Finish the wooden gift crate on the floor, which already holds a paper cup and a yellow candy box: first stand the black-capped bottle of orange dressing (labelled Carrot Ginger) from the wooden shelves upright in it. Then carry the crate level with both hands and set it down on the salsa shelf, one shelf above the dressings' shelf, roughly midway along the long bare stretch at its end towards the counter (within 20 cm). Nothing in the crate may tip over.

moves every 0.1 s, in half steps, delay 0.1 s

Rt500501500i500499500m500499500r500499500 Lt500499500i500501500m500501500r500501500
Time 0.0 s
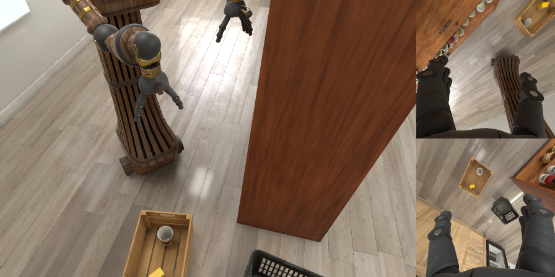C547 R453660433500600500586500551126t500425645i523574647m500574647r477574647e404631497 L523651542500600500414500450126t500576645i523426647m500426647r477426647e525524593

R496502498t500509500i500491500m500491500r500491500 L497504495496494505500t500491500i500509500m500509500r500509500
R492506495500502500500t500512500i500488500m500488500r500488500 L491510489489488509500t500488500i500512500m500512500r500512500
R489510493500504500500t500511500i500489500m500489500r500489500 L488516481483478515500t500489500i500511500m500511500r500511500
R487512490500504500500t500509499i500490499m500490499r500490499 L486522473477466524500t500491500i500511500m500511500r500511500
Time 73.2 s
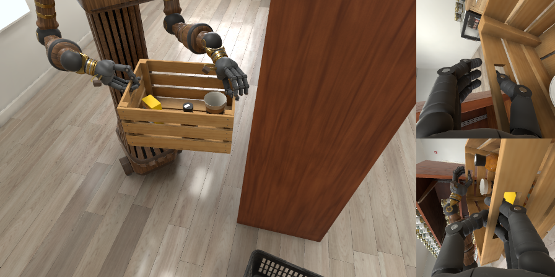C547 R428662477594533493467593486000t500498640i523509648m500510647r477500644e322654550 L523663460541540418466590528015t500517645i523484646m500484646r477485646e456656580

R502498548498484501500 L509492591500488500500
R505496542498482501500m500498499 L511492590500486500500
R506496536498482501500t500503498i500485495m500495497r500497498 L511490587500484500500
R509494530497480502500t500512494i500481493m500490495r500493496 L514490588500482500500
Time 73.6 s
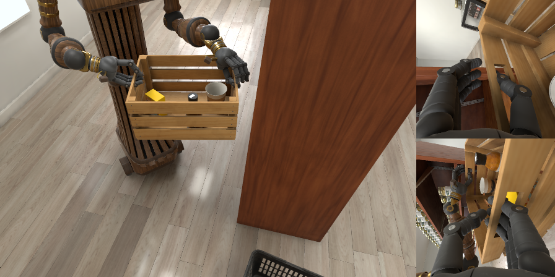C547 R430663486595532505469593482000t500493642i523513650m500509648r477504646e325655554 L526663479549540423464590524015t500517645i523484646m500484646r477485646e454659596

R512494523497478502500t500518490i500477491m500487494r500489495 L514490588500480500500
R515494517499476503500t500515491i500478491r500491496 L514490588501480502500
R519492512499476503500t500507496i500484494m500491497r500496498 L516490587501478502500
R525492503498474501500t500499500i500490496m500494498r500502500 L516490584500474500500
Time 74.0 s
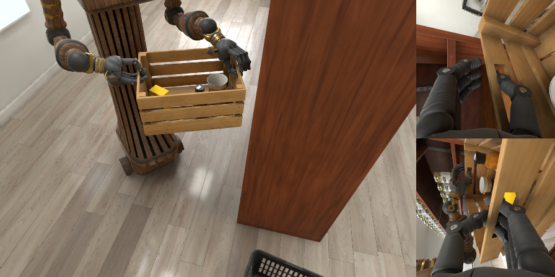C547 R434663490592533520472593477000t500499639i523506647m500510647r477498644e333657549 L530663498560541431460590518015t500517645i523484646m500484646r477485646e455658612

R533494496498470501500t500493503i500495499m500497500r500505502 L520492582502472499500
R542494488497470502500t500493503m500498500r500505502 L526492576502470499500
R551494480497470502500 L531490570500470500500
R563494476498470501500t500498501i500488496m500498499 L535490565500468500500
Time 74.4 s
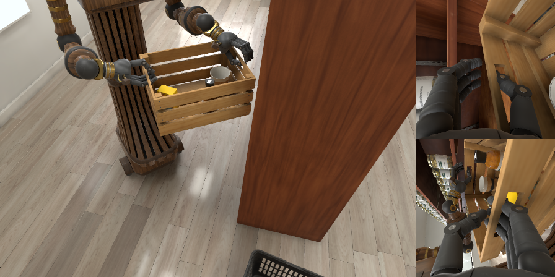C547 R443663488585533540478593471000t500493642i523513650m500509648r477505646e350659537 L537663514573541446457590510015t500517645i523484646m500484646r477485646e456657621

R571492475498472501500t500508496i500483494m500492497r500494498 L539492560500468500500t500488495
R574490476496474500500t500517491i500478491m500487494r500490495 L540492558500468500500
R575490477496474500500t500519490i500478491m500486494r500489495 L537490560501468502500
R573492481497474502500t500512494i500482493m500489495r500492496 L529490559501468502500
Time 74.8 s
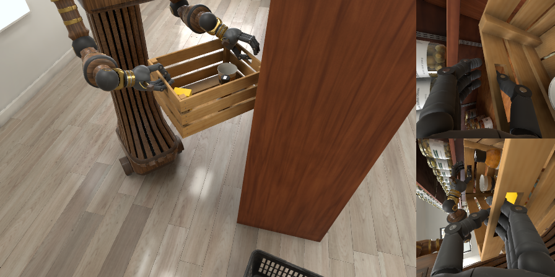C547 R458663483577532555484593468000t500497640i523509648m500508647r477502645e367656526 L545664526583541462456590500015t500517645i523484646m500484646r477485646e460656624

R570494485496474500500t500503499i500488496m500492497r500498500 L525492560502470499500
R566494492496476500500t500496502i500493498m500495498r500503501 L523496556502474499500
R562494497496480500500t500492503i500495499m500497499r500504502 L523496552500476500500
R558494502497484499500i500493498r500503501 L520494548500478500500
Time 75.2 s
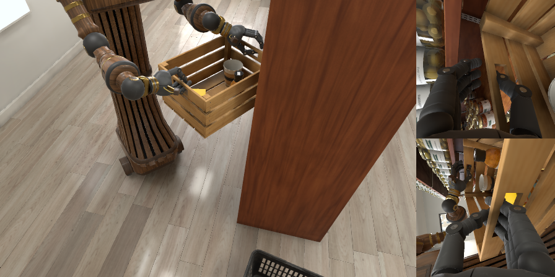C547 R476664480564533570490593465000t500496641i523511649m500509648r477504646e389643510 L553664539590540481457590491014t500517645i523484646m500484646r477485646e466654629

R551494506497488499500 L520494544501482502500
R543494509496490500500t500503498i500486495m500495498r500496498 L520494537501486502500
R534494510496492500500t500512494i500481493m500490496r500491496 L516494530500490500500
R527494509t500519490i500478491m500486494r500488494 L513494525500492500500
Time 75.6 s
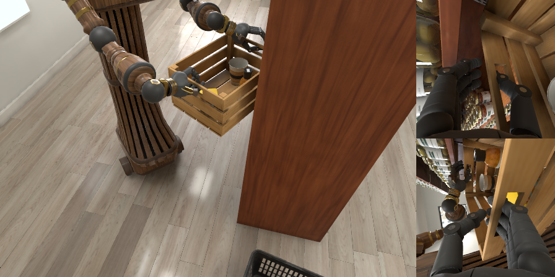C547 R487665481557533575493593465000t500495641i523511649m500508647r477504646e398634503 L558665547591540491459590487014t500517645i523484646m500484646r477485646e473651632

R519494507496496500500t500516491 L510492520501492502500t500489496
R514496508497496502500t500507496i500485494m500491496r500495498 L505494516
R510498508499500506500t500499500i500491497m500494498r500501501 L506500513
R508502514504500510500t500493503i500495499m500497499r500505502 L508504516
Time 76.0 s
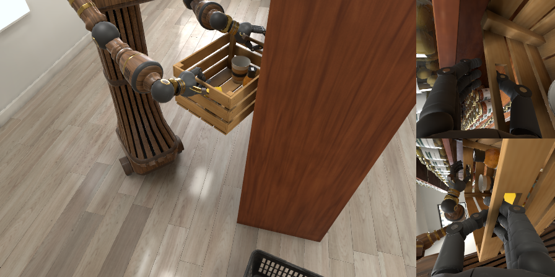C547 R491666483555534576491593465000t500499640i523506647m500510648r477500644e402630501 L561666550591541494459590486015t500517645i523484646m500484646r477485646e477650634

R512502519508500514500t500493503i500495499 L509502523
R514500522510500517500t500495502r500501500 L510502527
R513500525513500518500t500498501i500491497r500497499 L509500530
R512498523513500518500t500508496i500487495m500492497r500490496 L508500528
